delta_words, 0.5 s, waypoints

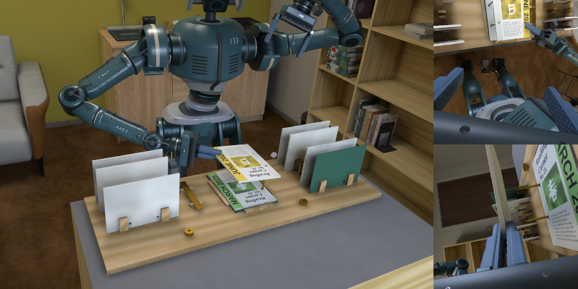R 45 656 1133, 99 8 -11, -8 100 -3, 5. L 239 341 1311, -36 90 -24, -92 -38 -9, 110. Base. Camera 1609, 3 48 88, 100 -6 0

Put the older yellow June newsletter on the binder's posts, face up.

R right 1 down 19 away 1 tipnear 1 close 5
